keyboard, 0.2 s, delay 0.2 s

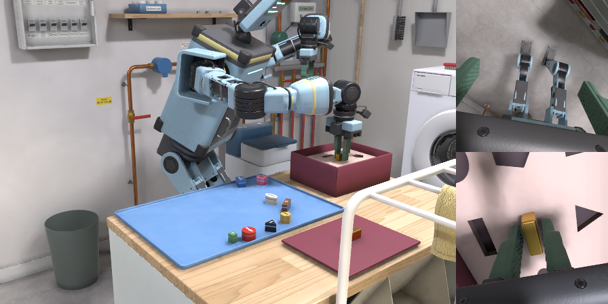R 368 450 1469, 0 100 0, 57 0 -82, 22. L 323 264 1936, 0 100 0, -39 0 -92, 110. Base. Camera 535, 0 29 96, 100 0 0

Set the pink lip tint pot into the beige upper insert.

R> a2 r24
